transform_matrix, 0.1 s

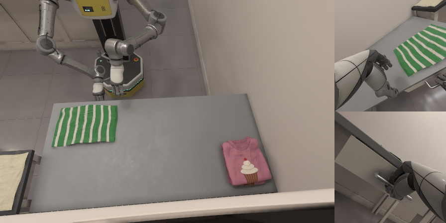R 732 18 709, 60 0 -80, 80 0 60, 0, tips 18 46 131, 25 55 133, 6 54 132, -11 56 132. L 771 179 962, -5 -5 -100, -100 -1 6, 71, tips 12 -7 134, 25 -94 135, 6 -94 136, -12 -95 131. Base. Camera 1378 395 1844, -44 6 -89, 7 100 3
right matrix: -0.001 0.800 0.600 0.732 1.000 0.000 0.000 0.018 0.000 0.600 -0.800 0.709; gripper: 0.000; thumb: 0.018 0.046 0.131; index: 0.025 0.055 0.133; middle: 0.006 0.054 0.132; ring: -0.011 0.056 0.132
left matrix: 0.013 -0.998 -0.054 0.771 -0.999 -0.011 -0.053 0.179 0.052 0.055 -0.997 0.962; gripper: 0.071; thumb: 0.012 -0.007 0.134; index: 0.025 -0.094 0.135; middle: 0.006 -0.094 0.136; ring: -0.012 -0.095 0.131
base: 0.000 0.000 0.000

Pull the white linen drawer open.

right matrix: 0.001 0.800 0.600 0.734 1.000 -0.002 0.000 0.018 0.001 0.600 -0.800 0.713; thumb: 0.023 0.067 0.118; index: 0.023 0.047 0.128; middle: 0.006 0.051 0.131; ring: -0.011 0.055 0.132
left matrix: 0.013 -0.998 -0.054 0.771 -0.999 -0.011 -0.053 0.179 0.052 0.054 -0.997 0.962; ring: -0.012 -0.094 0.132
